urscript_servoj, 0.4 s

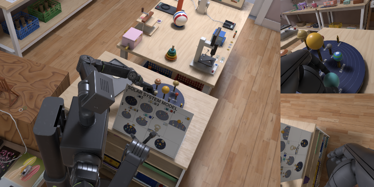R joints -14 119 60 133 -32 67 -62, 270 -84 458, -30 83 -47, 54 -26 -80, 81, tips 13 -10 103, 18 89 104, 3 90 105, -11 90 102, -24 88 86. L joints 110 119 -131 103 100 -28 9, 349 519 76, 22 -43 -87, -90 -44 0, 16, tips 13 -19 105, 13 -59 105, 6 -37 55, -9 -35 49, -18 -34 44. Torso joints 714. Base. Camera 207 -700 1444, 5 67 -74, 99 4 10
servoj([-0.2451, 2.0789, 1.0495, 2.3263, -0.5540, 1.1714, -1.0810]) # right
rq_move(0) # right
set_thumb([0.013, -0.010, 0.103]) # right
set_index([0.018, 0.089, 0.104]) # right
set_middle([0.003, 0.090, 0.105]) # right
set_ring([-0.011, 0.090, 0.102]) # right
set_little([-0.024, 0.088, 0.086]) # right
servoj([1.9260, 2.0784, -2.2880, 1.8016, 1.7391, -0.4839, 0.1485]) # left
rq_move(204) # left
set_thumb([0.013, -0.019, 0.105]) # left
set_index([0.013, -0.059, 0.105]) # left
set_middle([0.006, -0.037, 0.055]) # left
set_ring([-0.009, -0.035, 0.049]) # left
set_little([-0.018, -0.034, 0.044]) # left
set_torso([0.714])
set_base([0.000, 0.000, 0.0000])

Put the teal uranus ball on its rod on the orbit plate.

servoj([1.9372, 2.0759, -2.3134, 1.7899, 1.7492, -0.4707, 0.1302]) # left
rq_move(252) # left
set_thumb([0.013, -0.024, 0.104]) # left
set_index([0.013, -0.054, 0.104]) # left
set_middle([0.006, -0.037, 0.056]) # left
set_little([-0.018, -0.034, 0.045]) # left
set_base([0.000, 0.000, 0.0002])
